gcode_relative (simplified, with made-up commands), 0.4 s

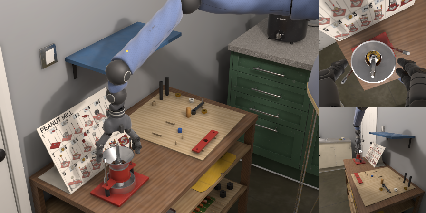R 900 -77 980, 3 0 -100, -89 -46 -3, 137, tips 0 -81 177, 15 78 178, -15 78 178. Base. Camera 714 1521 2129, 1 -86 -51, -100 0 -1

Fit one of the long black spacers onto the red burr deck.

G91 G1 X-0.2 Y-0.4 Z66.2 A0.0 B0.0 C0.0 S140.2
M100 (thumb) 0.0 1.3 0.0
